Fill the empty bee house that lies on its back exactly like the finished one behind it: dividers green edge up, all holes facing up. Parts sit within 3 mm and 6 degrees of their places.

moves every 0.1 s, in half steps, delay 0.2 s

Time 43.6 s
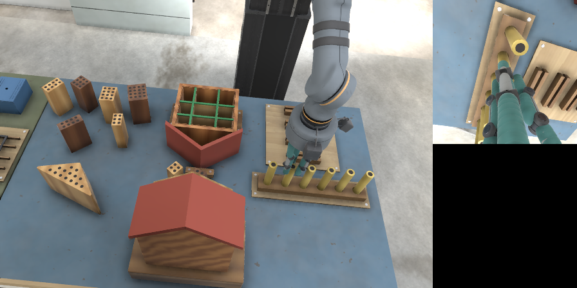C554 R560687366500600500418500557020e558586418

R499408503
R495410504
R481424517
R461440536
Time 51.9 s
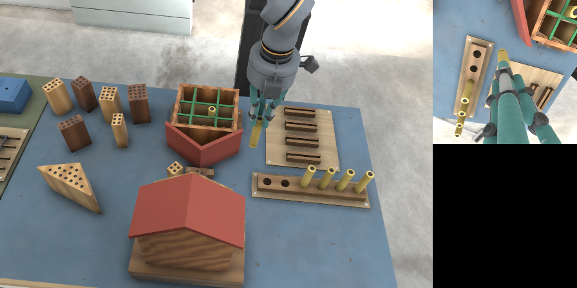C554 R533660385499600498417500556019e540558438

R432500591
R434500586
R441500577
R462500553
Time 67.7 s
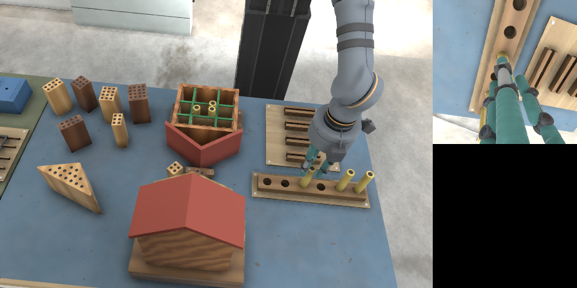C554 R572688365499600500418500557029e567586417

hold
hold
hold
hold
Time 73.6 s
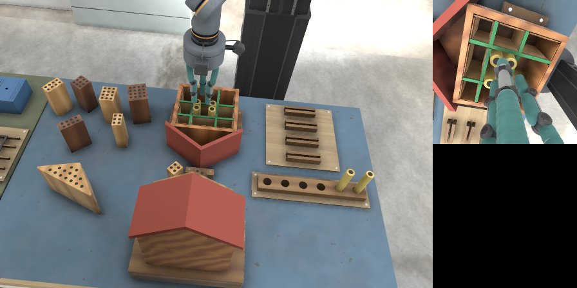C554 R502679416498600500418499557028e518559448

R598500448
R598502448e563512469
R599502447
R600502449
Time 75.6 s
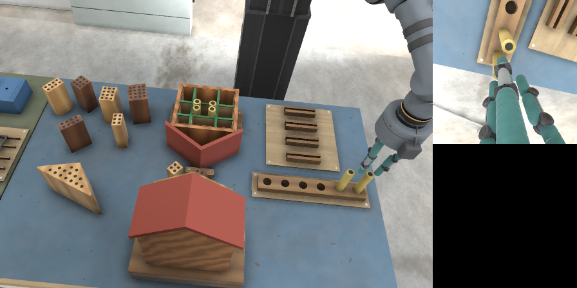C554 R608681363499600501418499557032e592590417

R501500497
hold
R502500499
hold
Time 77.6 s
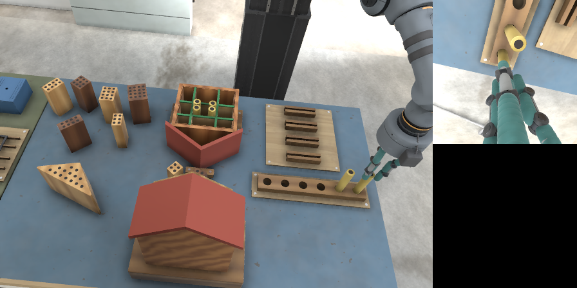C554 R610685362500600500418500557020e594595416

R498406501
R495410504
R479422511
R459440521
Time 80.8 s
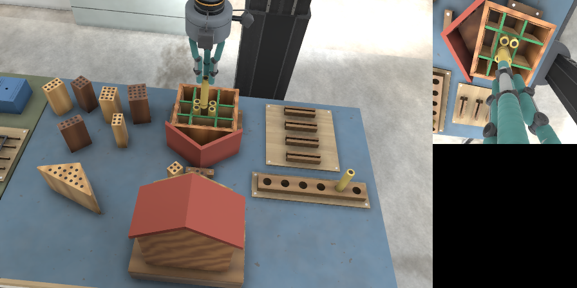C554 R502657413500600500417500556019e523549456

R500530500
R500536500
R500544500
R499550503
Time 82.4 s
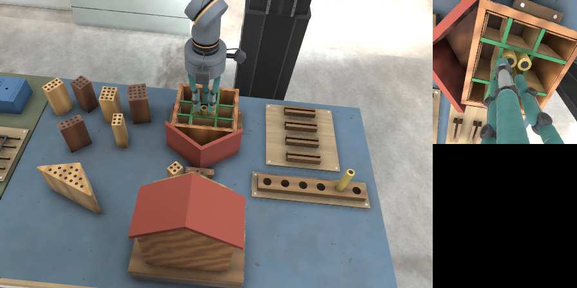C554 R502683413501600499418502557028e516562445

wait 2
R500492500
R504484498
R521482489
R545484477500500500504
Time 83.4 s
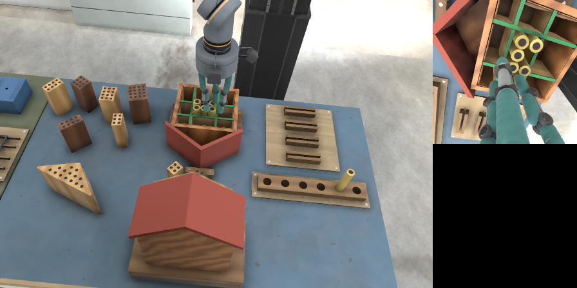C554 R511679408501600498418502557032e524559443

R599500446501500502500
R598500448e566518470
R601502447e565520473
R598502448e566520470
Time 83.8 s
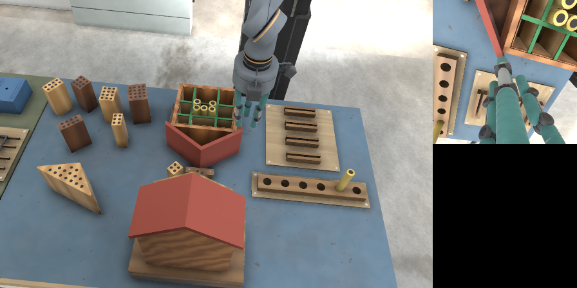C554 R533680396500600499418501557032e540561434

R599504446e570522466
R600504445e569528469
R600502445500500500500
R599502447
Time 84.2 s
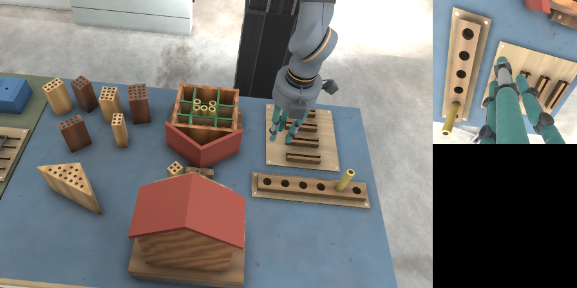C554 R556680385500600499418500557032e555566428

R597502446
R597502446
R595502447
R585502454
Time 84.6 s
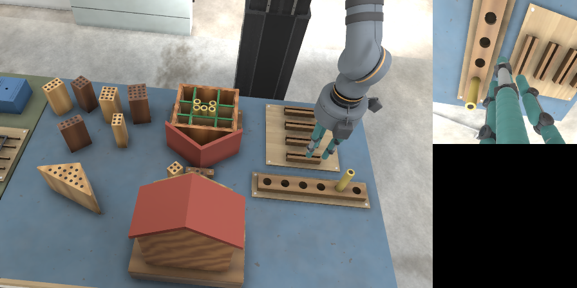C554 R578680373500600500418500557032e571574422

R558500467
R532500482
R511500491
hold
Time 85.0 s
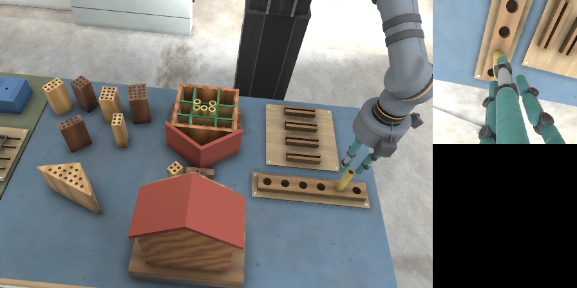C554 R596681364500600500418500557032e584585417

hold
hold
R500504500
R497510499
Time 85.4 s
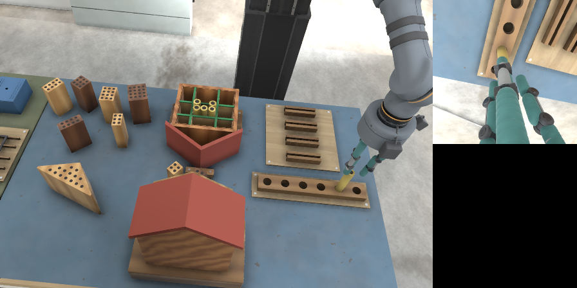C554 R598681363500600499418500557032e585586417

R497518499
R497520499
R500518500
R500512500500500500478
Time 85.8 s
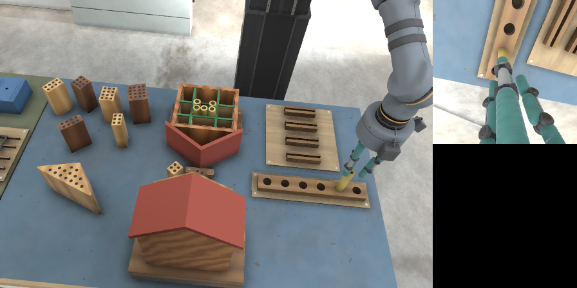C554 R597683363500600499418500557032e585588417

R500506500
R500504500
hold
hold
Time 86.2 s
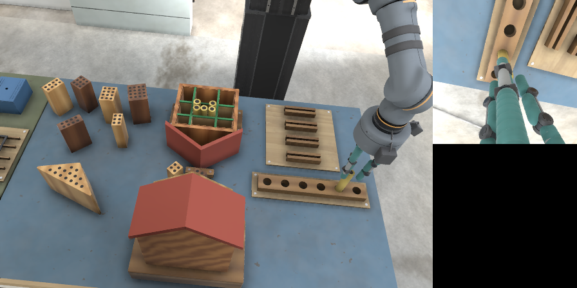C554 R597686363500600499418500557028e585589416

hold
hold
R500488500
R498470501
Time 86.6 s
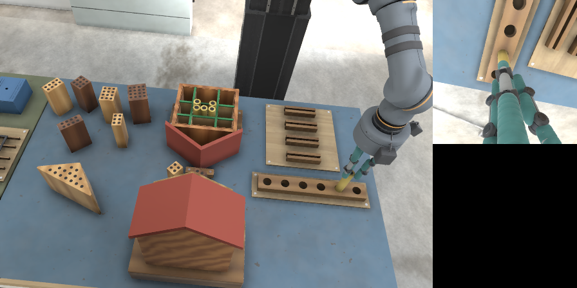C554 R597686363500600499418500557020e585590416

R490438506
R476412515
R447400533
R419404549
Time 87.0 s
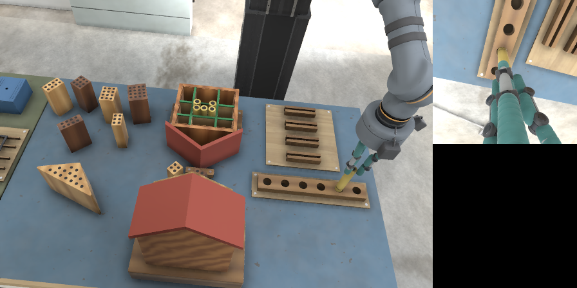C554 R597679363500600499418501557020e584584418

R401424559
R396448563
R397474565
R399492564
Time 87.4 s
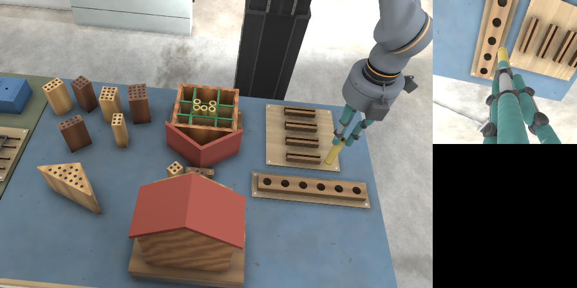C554 R581659372500600498418501557020e572563427

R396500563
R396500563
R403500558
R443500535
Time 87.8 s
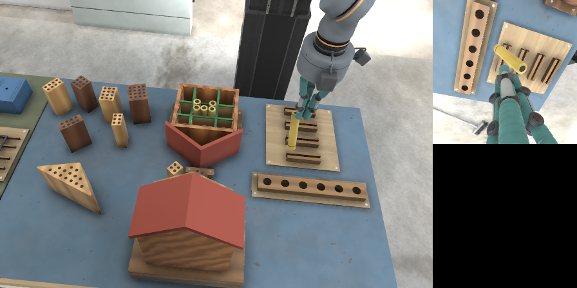C554 R558656386500600499418501557009e557553438

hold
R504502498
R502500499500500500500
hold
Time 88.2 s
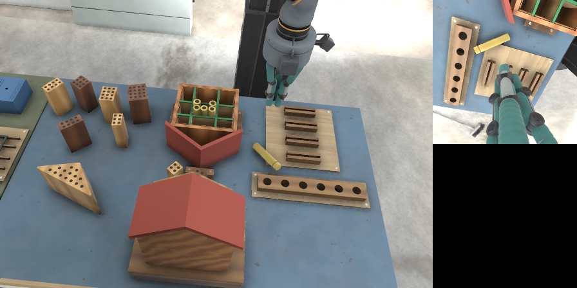C554 R544656394501600499418501557009e548549443

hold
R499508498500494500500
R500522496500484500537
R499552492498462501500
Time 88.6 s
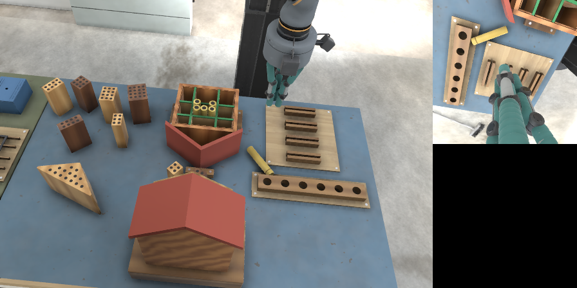C554 R544655394501600499418501557009e548549443

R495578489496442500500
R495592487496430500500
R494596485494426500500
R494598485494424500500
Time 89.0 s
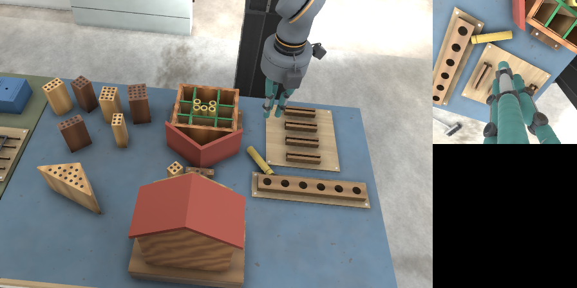C554 R544666392501600498405501532022e547555438

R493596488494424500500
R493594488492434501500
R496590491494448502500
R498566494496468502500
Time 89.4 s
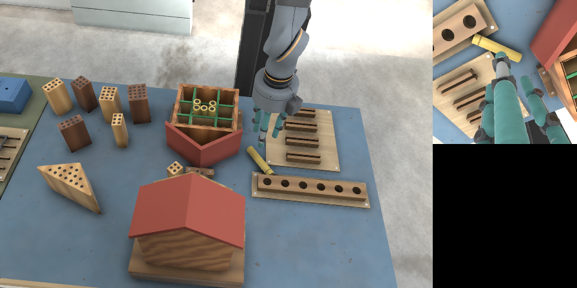C554 R543688389502600496403501475046e544569429

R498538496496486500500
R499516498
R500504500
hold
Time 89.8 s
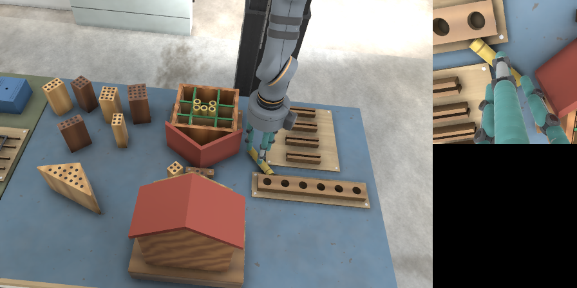C554 R542703388503600494413499450046e543580424

hold
R499506498501498502500
R497514499
R497524499502498499500
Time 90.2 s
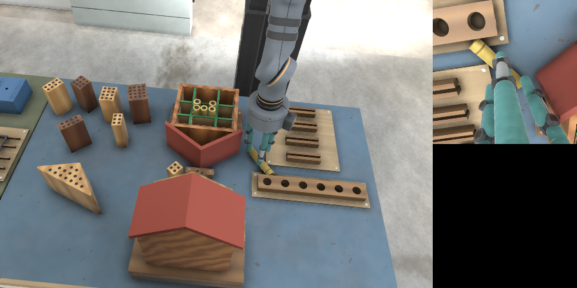C554 R542704388503600493413499450046e543581424

R499530498
R499526498500498500500
R499518498498498501475
R499510498
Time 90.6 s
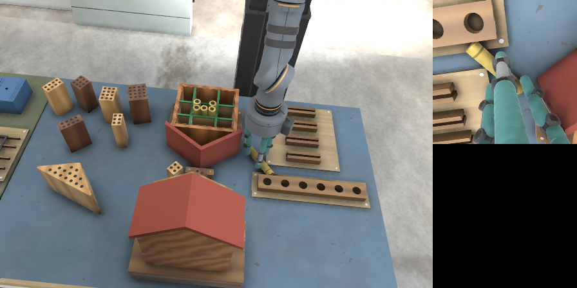C554 R542708387503600495414500449046e543585422

R500504500
hold
hold
hold
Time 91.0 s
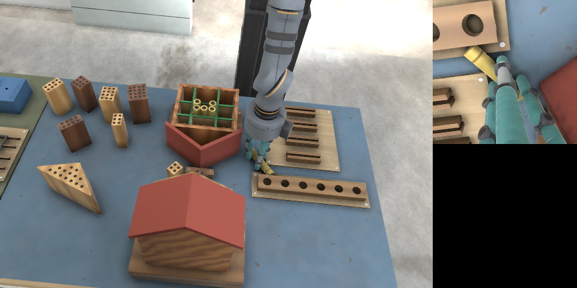C554 R542711387503600494415499448033e543587422

hold
hold
R500488500
R501470502
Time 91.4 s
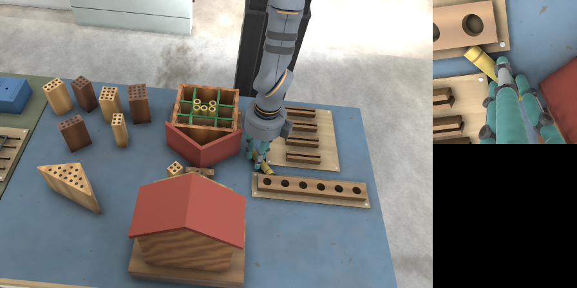C554 R542711387503600494415499448031e543587422

R501442508499496507500
R499422518497488514500
R501428528497480523500
R500446537495474530500e542444543
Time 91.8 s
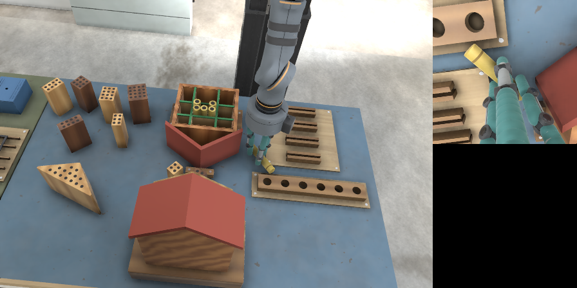C554 R542704388501600493415497447031e544581424

R503458538494472533500
R499472544496470536500
R497486549497468540500e553502545
R499494548497466545500e566512538
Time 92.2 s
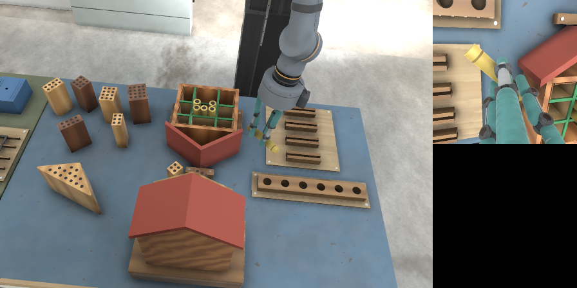C554 R542691395482597486429478433031e552568433

R499498555500464552500e587526526
R498500564504460561500
R497504566507460569500
R497510566510462572500
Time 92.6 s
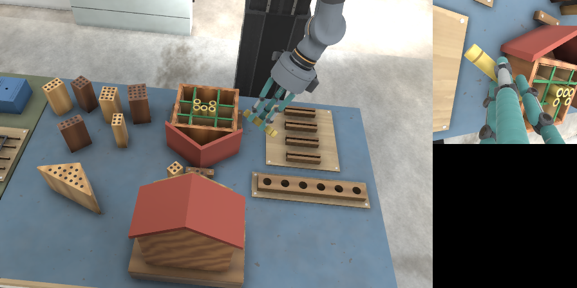C554 R541689406456586476459457419031e566570442

R498516568516466574500
R501520569518472575500
R501522569522478573500
R501522569524484572500
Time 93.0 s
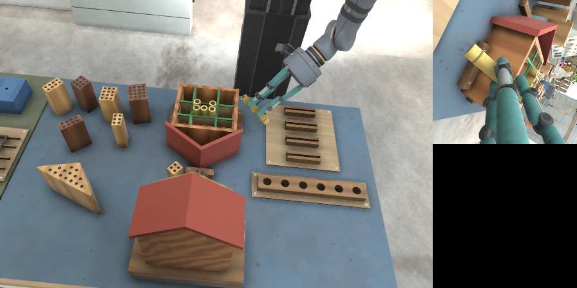C554 R541691420427557463509454412031e596590447

R502518566524490568500
R500512563524496563500
R500506546519500544500
R499504524511502521500
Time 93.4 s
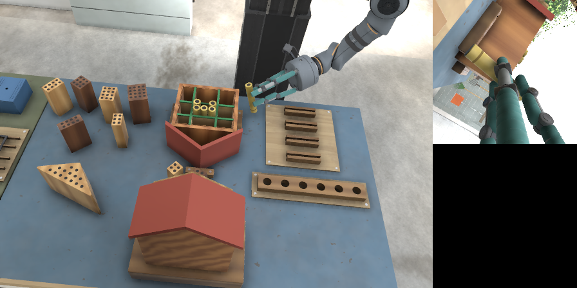C554 R542696435412517456541482411031e623628461

R498502512506504508500
R498502505
hold
hold
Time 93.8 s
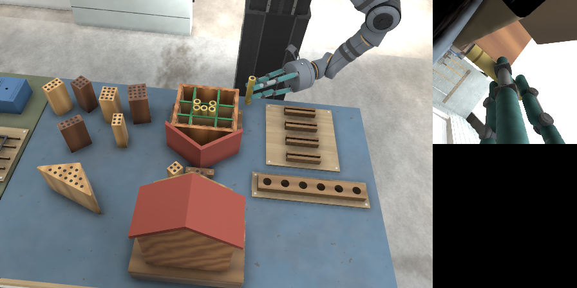C554 R542697442410500457543500410031e627642469

R502506499
R504514500499500498500
R504516500
R504514500501500497500
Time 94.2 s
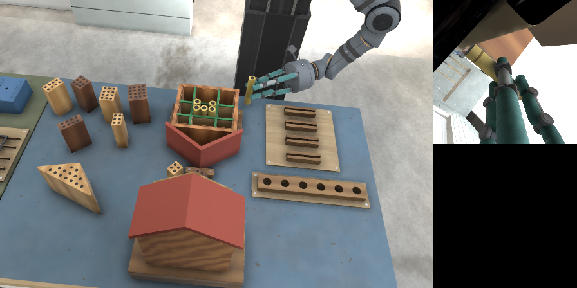C554 R542698442410500457543500410031e627642468

R503514501
R501512502
hold
R500504500500500500515
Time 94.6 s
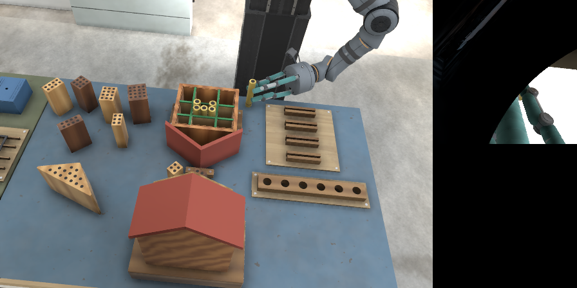C554 R543701442410501457543499410031e626644469

hold
hold
hold
hold
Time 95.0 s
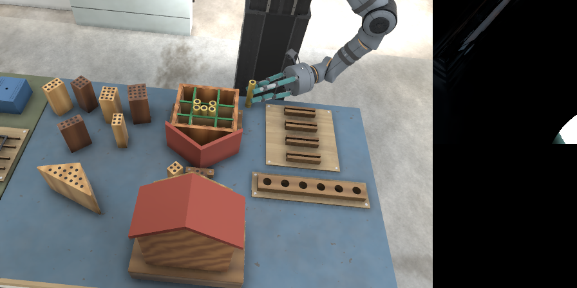C554 R543702442410500457543499410031e626645469

hold
hold
hold
hold
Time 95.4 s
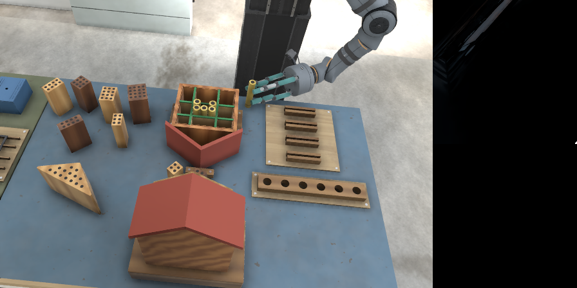C554 R543702442410501457543499410043e626645469

hold
R500488500
R500470500
R502444499
R500420500
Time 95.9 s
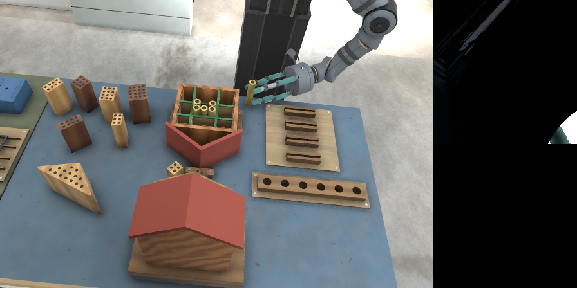C554 R543701442410501457543499410046e626644469

R500410500500500500500
R500414500500500496500
R498438501501500482500
R496468500501502467486
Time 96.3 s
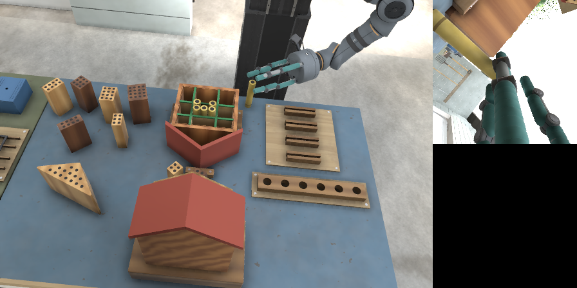C554 R543685442410502457543500410046e631629468

R493492499504504453500
R491506499505506444500
R491512504506508443500
R493514505508510442500e358362486
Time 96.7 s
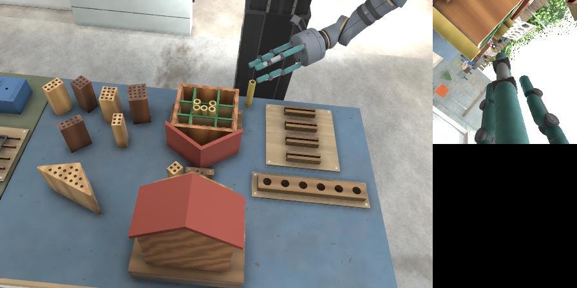C554 R542677442413526458541492409041e627603466

R496514502510512442500e319374498
R494514502510514442500
R496512502511514443500
R501512502513516443500e335428521
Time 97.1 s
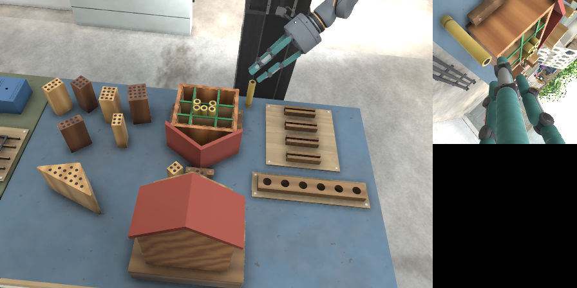C554 R541680442431565468528482406032e597573463

R501510502515516444500e345446519
R498506501516516445500
R499506498514514455500
R502504495511512465500
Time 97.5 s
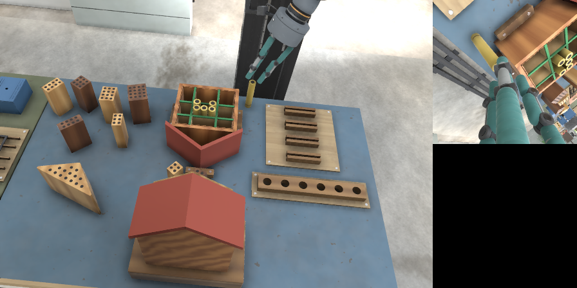C554 R540682442462591482509485402032e562557464

R503502497511510469500
R500502500511510474500
R499502498509508479500
R501500497505506487500
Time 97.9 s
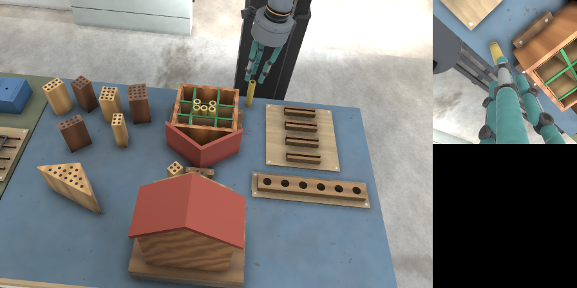C554 R539682442489599495497494400032e545551458

R501500502502502495500
hold
hold
hold
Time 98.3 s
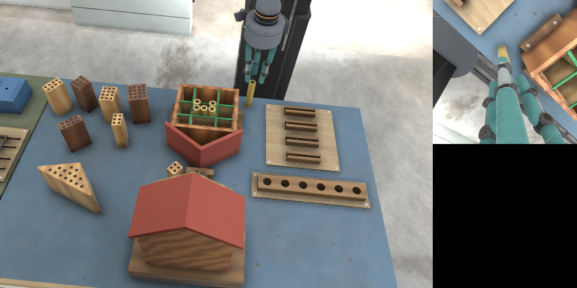C554 R539683442500600499493499400032e539551451

R499506498
R497510499
R496516500
R496520500
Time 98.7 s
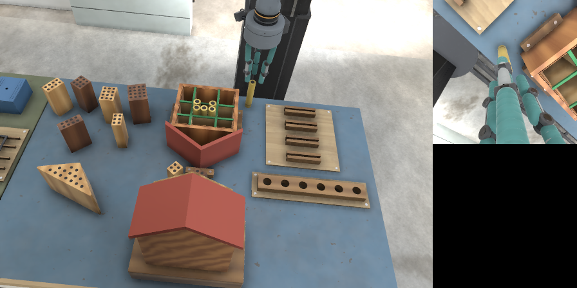C554 R539683442500600499493499400032e539551452

R498518501
R500512500500500500478
R500506500
R500504500
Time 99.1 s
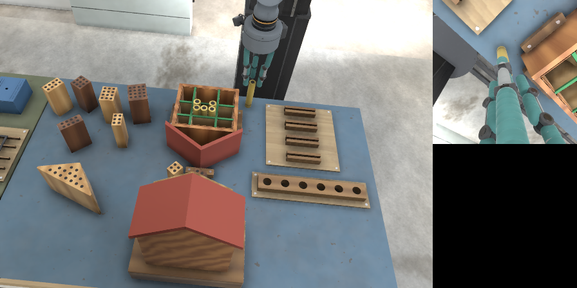C554 R539687442500600500493500400032e539555451

hold
hold
hold
hold
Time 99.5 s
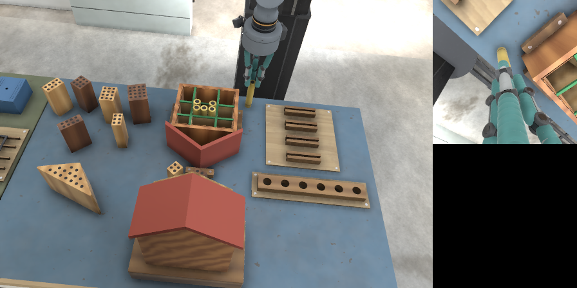C554 R539688442500600500493500400021e539556451

hold
hold
hold
R499500498
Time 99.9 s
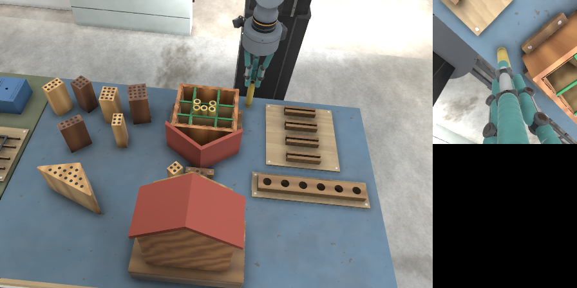C554 R539688442500600499493499400020e539556451

hold
hold
R500500500498500501500
hold
